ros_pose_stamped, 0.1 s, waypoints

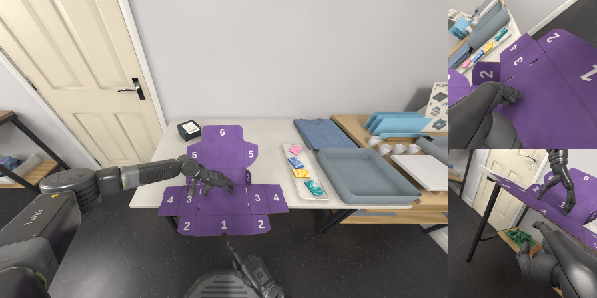R 190 -58 699, 22 34 -92, 84 40 35, 0, tips 32 78 95, 26 143 96, 5 40 64, -10 38 59, -22 37 54. L 451 27 796, 1 -2 -100, -11 99 -2, 96, tips 15 9 123, 21 -106 124, 4 -107 125, -13 -107 122, -28 -104 102. Base. Head 0 41. Camera 86 0 1409, 73 0 -68, 0 -100 0
right_pose: {position: {x: 0.1898, y: -0.0578, z: 0.6994}, orientation: {x: 0.506, y: 0.838, z: 0.206, w: 0.007}}
right_gripper: {position: 0.0000}
right_thumb: {thumb_x: 0.0324, thumb_y: 0.0778, thumb_z: 0.0947}
right_index: {index_x: 0.0264, index_y: 0.1431, index_z: 0.0964}
right_middle: {middle_x: 0.0054, middle_y: 0.0404, middle_z: 0.0640}
right_ring: {ring_x: -0.0099, ring_y: 0.0375, ring_z: 0.0589}
right_little: {little_x: -0.0219, little_y: 0.0371, little_z: 0.0543}
left_pose: {position: {x: 0.4513, y: 0.0268, z: 0.7955}, orientation: {x: -0.055, y: 0.998, z: -0.012, w: 0.004}}
left_gripper: {position: 0.0960}
left_thumb: {thumb_x: 0.0154, thumb_y: 0.0094, thumb_z: 0.1228}
left_index: {index_x: 0.0212, index_y: -0.1060, index_z: 0.1241}
left_middle: {middle_x: 0.0040, middle_y: -0.1067, middle_z: 0.1253}
left_ring: {ring_x: -0.0125, ring_y: -0.1069, ring_z: 0.1217}
left_little: {little_x: -0.0282, little_y: -0.1045, little_z: 0.1021}
base: {forward: 0.0000, left: 0.0000, turn_left: 0.000}
head: {pan: 0.001, tilt: 0.721}

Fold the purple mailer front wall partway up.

right_pose: {position: {x: 0.2024, y: -0.0525, z: 0.6986}, orientation: {x: 0.505, y: 0.839, z: 0.203, w: 0.006}}
right_thumb: {thumb_x: 0.0325, thumb_y: 0.0779, thumb_z: 0.0945}
right_index: {index_x: 0.0272, index_y: 0.1435, index_z: 0.0959}
right_middle: {middle_x: 0.0054, middle_y: 0.0405, middle_z: 0.0639}
right_ring: {ring_x: -0.0098, ring_y: 0.0369, ring_z: 0.0597}
right_little: {little_x: -0.0216, little_y: 0.0375, little_z: 0.0546}
left_pose: {position: {x: 0.4480, y: 0.0300, z: 0.7875}, orientation: {x: -0.054, y: 0.999, z: 0.002, w: -0.004}}
left_gripper: {position: 0.0864}
left_thumb: {thumb_x: 0.0149, thumb_y: 0.0077, thumb_z: 0.1226}
left_index: {index_x: 0.0211, index_y: -0.1062, index_z: 0.1240}
left_middle: {middle_x: 0.0050, middle_y: -0.0977, middle_z: 0.1273}
left_ring: {ring_x: -0.0124, ring_y: -0.1073, ring_z: 0.1219}
left_little: {little_x: -0.0286, little_y: -0.1049, little_z: 0.1021}
base: {forward: -0.0005, left: -0.0004, turn_left: 0.001}
head: {pan: -0.003, tilt: 0.720}
